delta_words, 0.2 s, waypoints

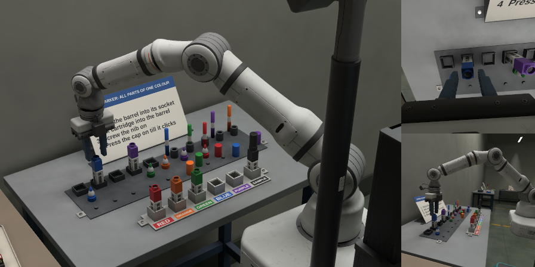R -304 928 1518, 0 100 0, 81 0 59, 37. Base. Camera 1036, 0 49 87, 100 1 0

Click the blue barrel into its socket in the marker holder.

R down 20 tipaway 0
